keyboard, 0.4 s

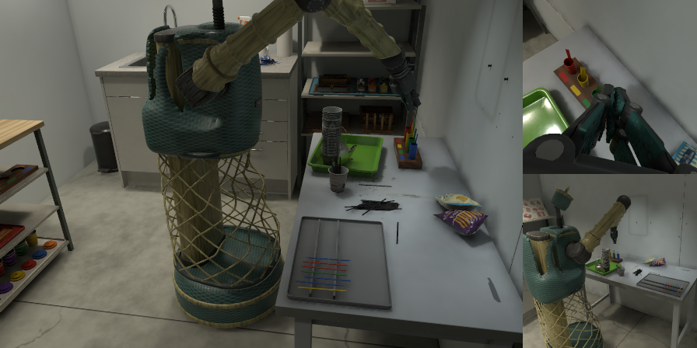R 572 524 1610, 49 85 20, 38 0 -92, 3. Base. Camera 778, -2 45 89, 100 4 0

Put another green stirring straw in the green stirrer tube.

> d6 f34 w28
